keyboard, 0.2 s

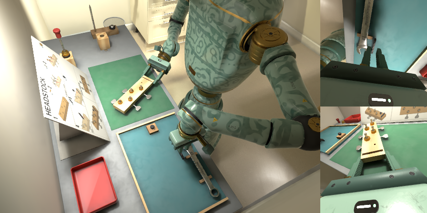R -21 726 726, -52 34 -78, -83 0 55, 63. L 116 680 335, 0 100 1, -90 0 -43, 16. Base. Camera 751, 4 79 61, 100 -5 0

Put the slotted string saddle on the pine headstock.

R> x10 L> f4 s3 i3 j1
